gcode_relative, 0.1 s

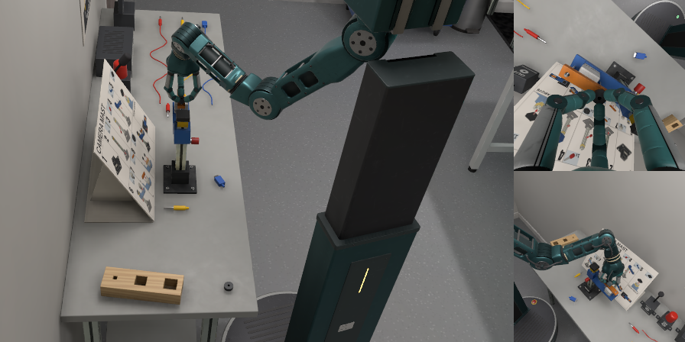R 475 303 243, -3 1 -100, -98 19 3, 16, tips 0 -16 153, 15 9 153, -13 8 152. Base. Camera -960 754 1360, 66 -33 -68, -35 -93 12

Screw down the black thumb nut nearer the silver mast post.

G91 G1 X0.4 Y-0.4 Z2.3 A-0.3 B-0.3 C-10.7 S13.7
M100 (thumb) 0.0 1.1 -0.9
M100 (index) -1.2 -1.3 -0.9
